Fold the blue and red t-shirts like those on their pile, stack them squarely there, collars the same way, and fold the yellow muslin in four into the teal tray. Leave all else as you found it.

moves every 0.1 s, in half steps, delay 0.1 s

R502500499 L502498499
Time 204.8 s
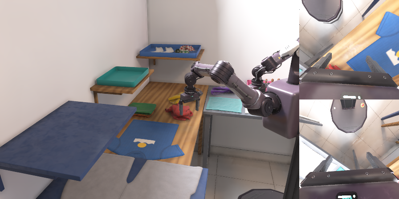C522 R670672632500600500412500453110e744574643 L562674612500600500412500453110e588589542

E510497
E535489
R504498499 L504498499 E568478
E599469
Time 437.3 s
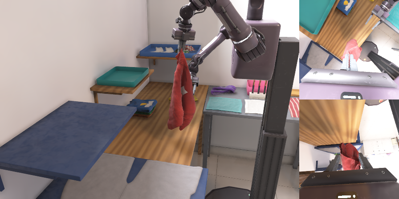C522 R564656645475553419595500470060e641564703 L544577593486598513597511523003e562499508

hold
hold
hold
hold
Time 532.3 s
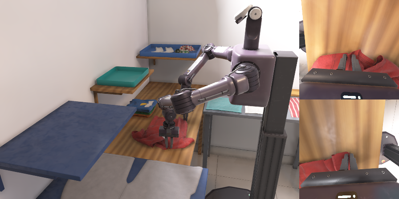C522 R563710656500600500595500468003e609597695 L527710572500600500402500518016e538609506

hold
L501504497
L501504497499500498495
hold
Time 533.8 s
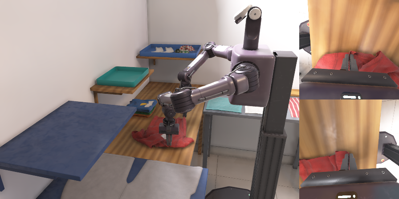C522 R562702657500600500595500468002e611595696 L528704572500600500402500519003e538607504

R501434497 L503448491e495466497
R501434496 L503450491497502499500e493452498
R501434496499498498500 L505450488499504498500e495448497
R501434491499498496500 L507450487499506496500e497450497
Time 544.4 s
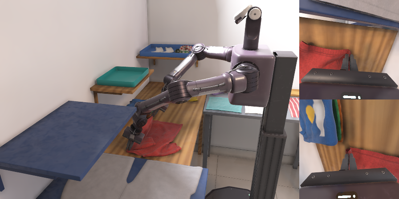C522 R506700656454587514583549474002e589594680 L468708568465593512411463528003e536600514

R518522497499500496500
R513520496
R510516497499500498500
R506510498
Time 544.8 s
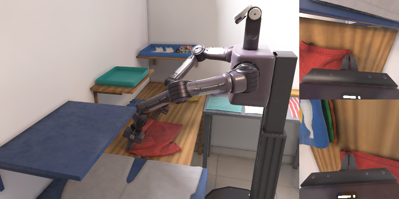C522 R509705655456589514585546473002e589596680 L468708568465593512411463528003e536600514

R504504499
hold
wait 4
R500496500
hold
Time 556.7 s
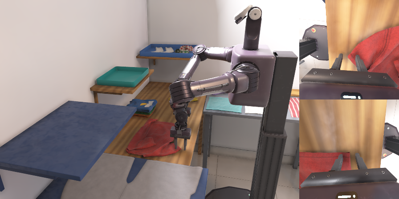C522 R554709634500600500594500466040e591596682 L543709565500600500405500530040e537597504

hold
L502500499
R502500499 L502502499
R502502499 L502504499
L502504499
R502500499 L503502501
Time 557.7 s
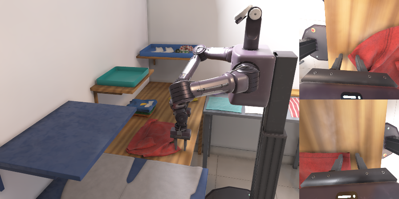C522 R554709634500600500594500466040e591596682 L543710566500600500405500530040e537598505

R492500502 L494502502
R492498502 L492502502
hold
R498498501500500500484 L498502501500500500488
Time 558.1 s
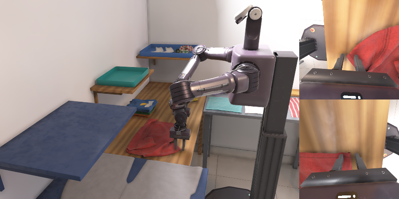C522 R553710635500600500594500466026e591597682 L542710566500600500405500530026e537598505

R494498502 L494502500
R492500502 L496502499
hold
R496502501500500500493 L496504501500500500493
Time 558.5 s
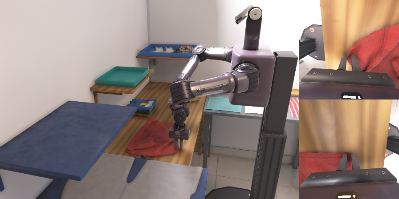C522 R551710635500600500594500466014e590597681 L541710566500600501405499530014e537598505

R492502502500500500493 L490504503500500500493
R492500502500500500495 L492504502500500500495
R496502501
hold
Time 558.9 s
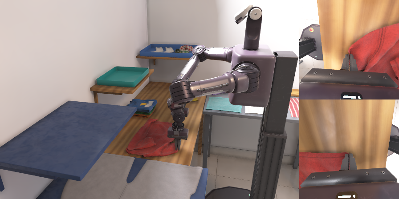C522 R550710636500600500594500466002e590597681 L539710567500600501405499530002e536598506

hold
R502504499
hold
hold
L499506498
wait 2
R500500500 L503502497
R500498500 L505498496
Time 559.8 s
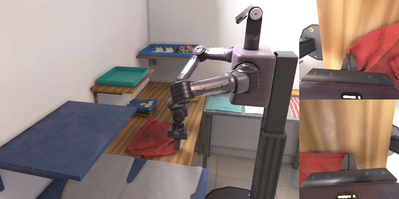C522 R550710636500600500594500466002e590597681 L539710567500600501405499530002e536598506

R502494499 L510492493497502499500
R504490499 L516486491
R504488499 L520484492
R504488499 L524486488
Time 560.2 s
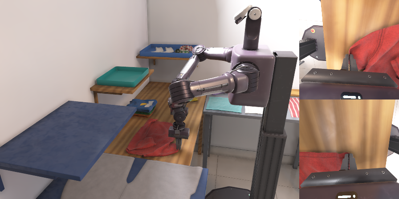C522 R550709636500600500594500466002e590597681 L541708566500600500405500531002e537597505

R504492499 L526492488
R504494499 L524496488
L524496488
R504498499 L522496489
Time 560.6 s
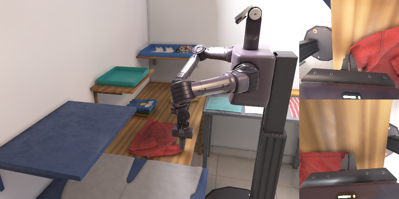C522 R550707636500600500594500466002e591596682 L546707563500600500405500531002e537597502

L518498490
R504498499 L514500491
hold
hold
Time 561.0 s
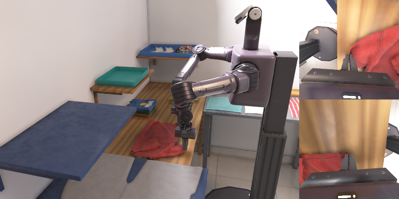C522 R550707635500600500594500466002e591596682 L550707561500600500405500531002e538597500

hold
hold
R502496499 L502490499
R502492499 L500482500
R503486501 L498472501
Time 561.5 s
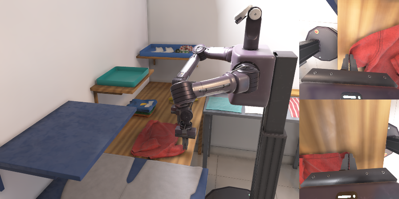C522 R550707635500600500594500466002e591595682 L550705561500600500405500531002e538597500

R501482502 L496464501e499476496
R498480501 L493456504501498502500e499472496
R496480501501498497500 L489454505e501474497
R496482501 L485456505501500502500e501474497
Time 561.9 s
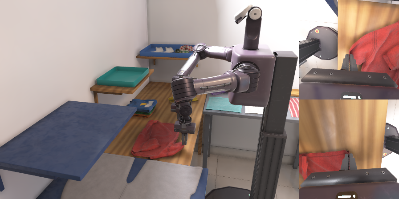C522 R550703636501600500594499467002e591593682 L547696562499600500405499530002e538591498

R494482502 L483458505501500502500
R494482502 L478458509501500502500
R493482504 L471460509501500504500
R491484505499500498500 L468464510
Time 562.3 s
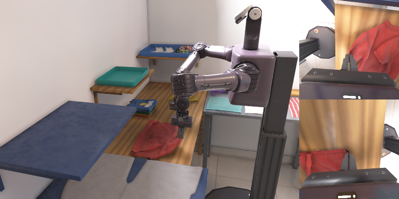C522 R548699636501600500594499467002e591591682 L543688564498600501405498530002e538586498

R489486504 L464466511501500502500
R489488504 L460472513
R489490504 L461478514501500502500
R487492504499498498500 L461480514501500504500
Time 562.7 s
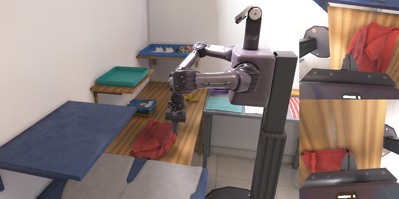C522 R545697637502600500594498467002e590590682 L534682566496600501405496530002e539583498

R487492506 L458482513
R487494506 L456486514
R487496504 L455490516501500504500e495490525
R487498504 L455496516
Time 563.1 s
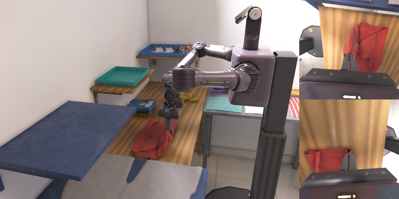C522 R542695639503600500595497468002e589589681 L525678570495600502405494530002e538581500

R487498504 L454500514
R487502504499500498500 L454506514501500502500
R487504504 L456508514501500504500
R487504504 L458512513
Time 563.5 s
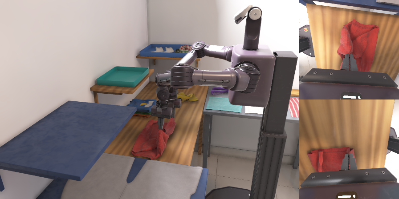C522 R539696640504600499595496468002e588590679 L514679573493600502405493530002e537581505

R487504506500498500500 L458514513501500504500
R489506505 L460518513
R490510503 L462524512501500504500
R490512503499500498500 L464530511
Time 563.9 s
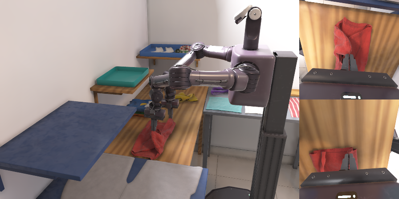C522 R535697641504600499595496469002e586591678 L504683576491600503405491530002e536583510

R491514505 L468534510
R493514504e487506485 L474536510501500504500
R494514502500498500500 L479538507
R494514502 L483540505501500504500
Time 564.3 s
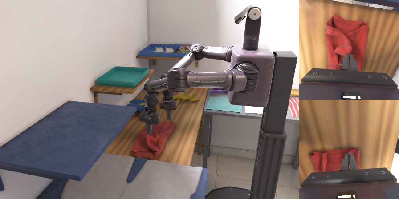C522 R533701642505600499595495469002e585592675 L497691579489599503405489530002e535588516

R498516501499500498500 L487542504e498526528
R498516501 L489540504501500504500e500520525
R500514500 L492536502e500522521
R501510502 L498526501
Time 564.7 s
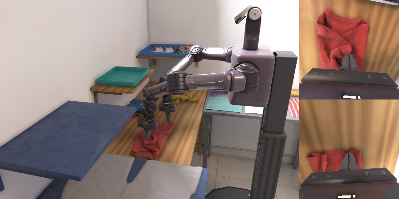C522 R532705642506600499595494469002e583594673 L494701580488599504405487530002e535593520

R502506499 L500518500
R504504499 L502510499
R502500499
hold
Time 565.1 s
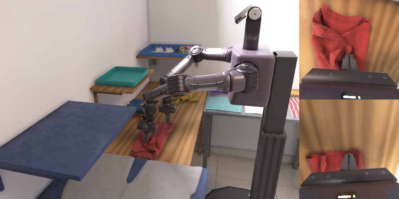C522 R532706642506600499595494469002e583596673 L494704580487599504405487530002e535596522

hold
L499496496501500502500
R500498500497498499500 L496494495
R496500501 L494492494501500504500
R496500501 L489492493501500504500
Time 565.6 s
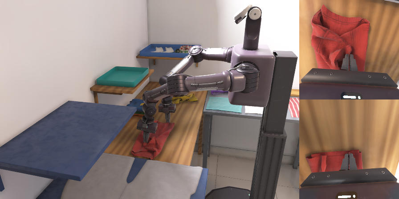C522 R531706642507600498595493470002e583596673 L493704579486599504406486530002e535595521

R496500501 L487494492502500506500
R497500503 L486496490502500506500
R499500503501500502500 L488502489
R499500503 L489504493501500502500
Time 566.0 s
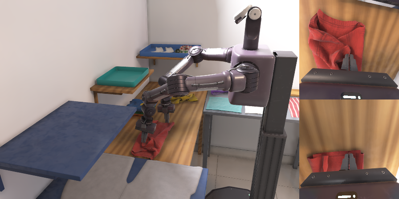C522 R530707643507600498595493470002e582596672 L490703578483598506406482530002e535595519

R499500503501500502500 L494504494501500502500
L497504497
R502500499 L499502498501500502500
hold
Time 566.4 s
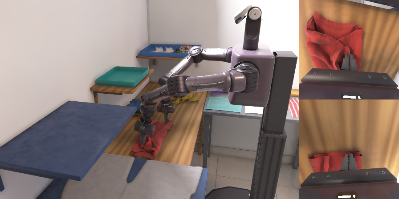C522 R529707643506600498595494470002e582596672 L488704577482598506406481530002e535596519

hold
hold
R504494499 L504494499499500498500
R504490499499500498500 L508488498499500496500
R506486500499500496500 L510484497498500494500
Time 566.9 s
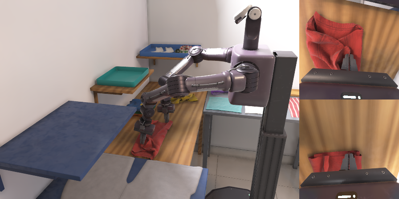C522 R530706643506600498595494470002e582596672 L488704576483598506406482530002e535596519

R508484498498500494500 L513482496495500491500
R510484497498500492500 L515482495496500489500
R513486496497500490500 L520484496496500487500
R517490493496500489500 L525492494495500485500
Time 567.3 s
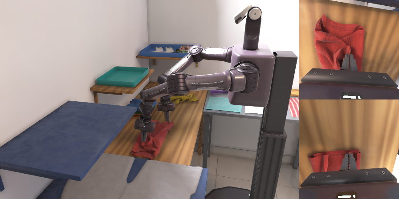C522 R531703643511599496595489470002e582595672 L491700576490599503405489530002e535594519

R518496492496500489500 L528498495495500485500
R517500493496500489500 L524504495495500485500
R513502496497500490500 L518506498493500485500
R508506498498500492500 L511510501495500489500
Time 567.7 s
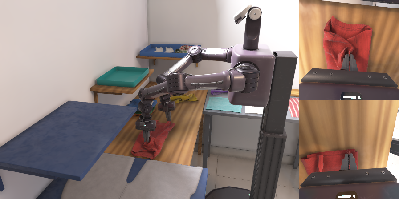C522 R534703641519598494593480471002e581595670 L495700575502600500405502530002e535594522

R503512501498500494500 L503514501498500494500
R499512503 L500514500499500496500
R498508501501500497500 L498510501
hold
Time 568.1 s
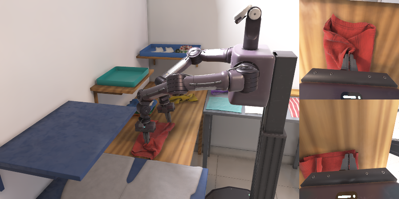C522 R534705642522597493593477471002e579597667 L495703576506600497405507530002e535597528

hold
hold
R502498499
R502498499498500501520 L502498499500500500520
hold
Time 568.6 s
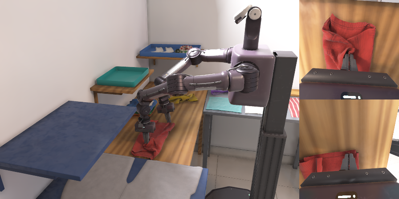C522 R533706642523597493593476471002e578598666 L495704576506600497405507530002e535597529

R504500499500500500500
hold
hold
hold
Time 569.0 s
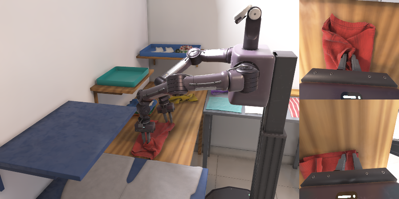C522 R534706641523597493593476471022e579598666 L495704576506600497405507530022e535597529

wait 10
R498500501501500504500 L500498500501500504500
R492500502502500506500 L495500504505500509500
R487500504503500510500 L488500508507500517500
R479500507504500513500 L480498510507500523500
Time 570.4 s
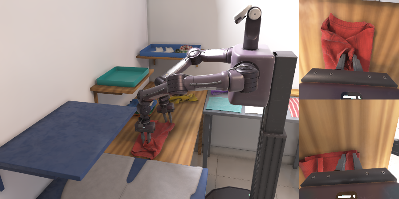C522 R533706642521598493593478471022e579598666 L494704576503600499405503530022e535597527

R472498511506500519500 L471496520508500527500
R468496512508500525508 L465494523510500531508
R476490510507500523500 L472490517508500527500e500496487
R485480505506500519500e508482512 L482480508507500521500e498486486
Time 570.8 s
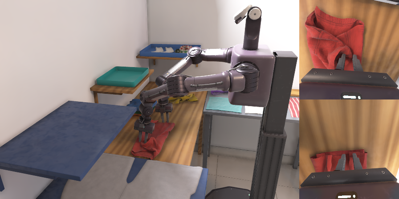C522 R526706644507600498595493470022e581597669 L488704580484599505406483530022e535597522

R494462500504500513500 L491462499505500515500
R501450497503500510514 L499450490503500510514
R506454492 L508454487503500501500
R511466488 L518464484498500494500
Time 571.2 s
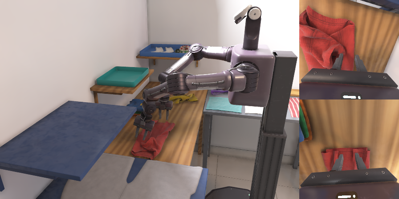C522 R524699644496600501595504470044e584591674 L485696580472596509409471529044e535592517

R518476484 L529472480497500490500
R523480480 L541474477496500489500
R529482478 L550478474496500487500
R532484475 L554480473496500487500e503482484
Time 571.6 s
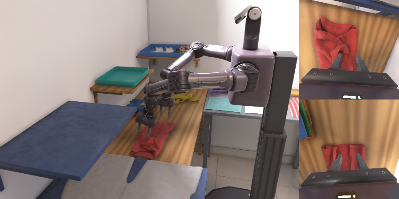C522 R527693641496600501595504470044e585588676 L491690576478597507407476529044e535588511

R530490476499500498500 L555488474496500489500
R526494477 L551494476496500489500
R524500478499502498500 L548502479496500489500
R523506480499504496500 L544508480496500489500
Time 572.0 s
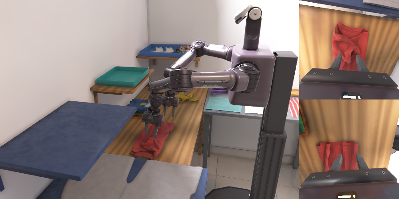C522 R533691636496600501595504470044e586587677 L502687571487599505406486530044e536585506

R523512480 L544518480496500489500
R521516481499502498500e491504492 L542522481496500489500
R519518481499502498500e491506490 L541524483497500490500
R518518484499502498500 L534524487498500492500
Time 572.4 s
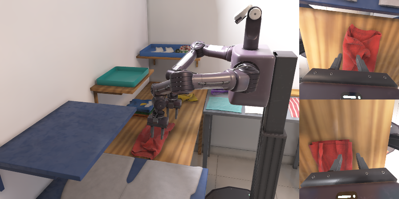C522 R538693632498600501595502468044e586589676 L511691566495600502405495530044e537586503

R515516489499502498500 L526522490496500493500
R508508493 L517514495
L511508496499500498500
hold
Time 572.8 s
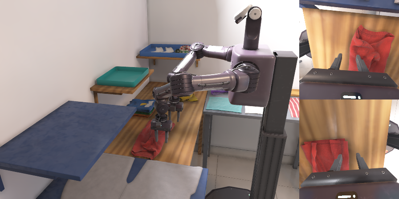C522 R540697629500600500594500466044e585591676 L517695564500600500405500530044e537589503

R502500499
hold
hold
hold
hold
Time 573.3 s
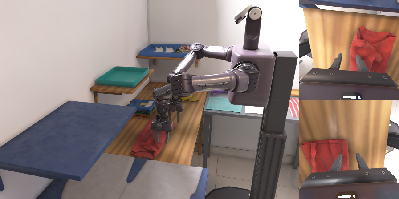C522 R540697629500600500594500467044e585591675 L517696564500600500405500530044e537589503

L501498502
hold
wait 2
R503502501500500500496 L502504499500500500496
R503508501 L502510499
